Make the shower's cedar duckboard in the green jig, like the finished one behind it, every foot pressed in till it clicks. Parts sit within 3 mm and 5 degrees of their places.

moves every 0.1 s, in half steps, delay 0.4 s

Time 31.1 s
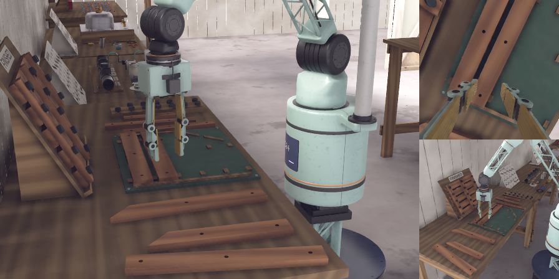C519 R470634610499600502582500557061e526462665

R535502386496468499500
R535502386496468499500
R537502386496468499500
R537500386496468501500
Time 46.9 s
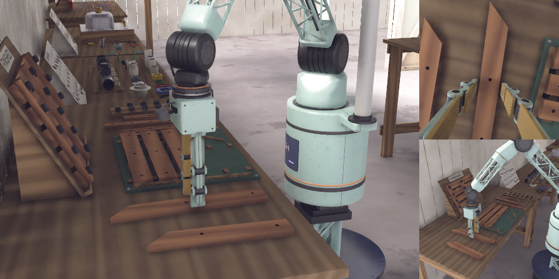C519 R488644565500600500471500596061e533478637

R500500500500500500460
R500500500500500500460
R500500500500500500460
R500500500500500500490
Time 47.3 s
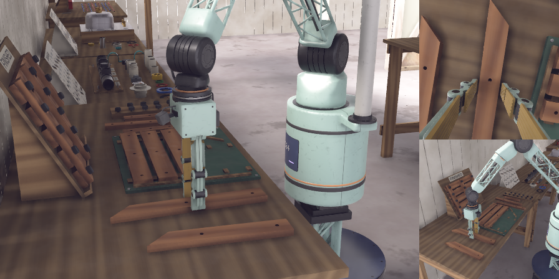C519 R488645565500600500471500596062e533478637

R500500500500500500490
R500500500500500500490
hold
hold
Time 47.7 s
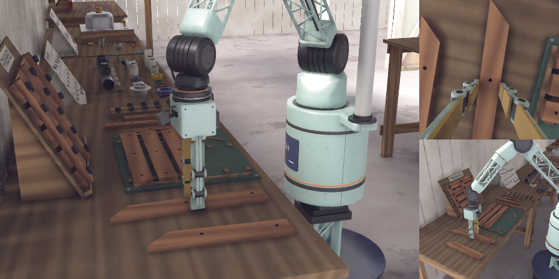C519 R488645565500600500471500596051e533478637

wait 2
R500486500
R500472500
R501454506500504500500
R500446514502508500500
R500450530502516498500
R502462542500522498500
R502482556500530498500
